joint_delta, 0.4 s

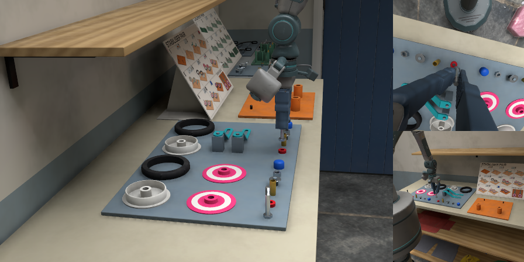R joints 22 44 119 2 16 1, 458 -174 97, 2 0 -100, 42 91 1, 8. Torso joints 320. Base. Camera 818 1022 536, -10 -93 -34, -99 13 -5

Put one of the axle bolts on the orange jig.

R628480484496538372492 B500500500
